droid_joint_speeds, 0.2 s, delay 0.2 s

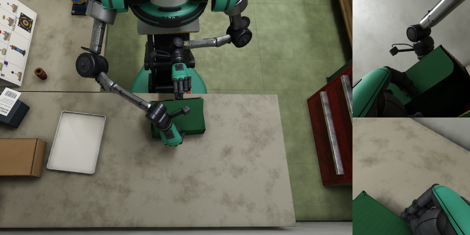R joints 62 23 -61 86 57 -73 50, 533 18 61, -37 30 -88, 93 20 -32, 0, tips 15 53 116, 27 51 126, 4 48 124, -10 42 60, -22 41 55. L joints 11 28 -68 132 -69 -78 72, 389 19 123, 76 3 -65, -65 -3 -76, 37, tips 15 -21 124, 24 -72 125, 7 -73 125, -10 -40 66, -22 -39 60. Torso joints 235. Base. Camera 831 -54 1111, -33 5 -94, 8 100 3

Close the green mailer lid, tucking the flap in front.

[0.16, 0.08, 0.05, 0.15, 0.22, -0.17, 0.19, 1.00, 0.000, 0.000, 0.000, 0.000, 0.000, 0.000, 0.000, 0.000, 0.000, 0.000, 0.000, 0.000, 0.000, 0.000, 0.000, 0.00, -0.01, -0.01, 0.00, -0.01, 0.00, 0.00, 0.61, 0.000, 0.000, 0.000, 0.000, 0.000, 0.000, 0.000, 0.000, 0.000, 0.000, 0.000, 0.000, 0.000, 0.000, 0.000, 0.000, 0.000, 0.000, 0.00]
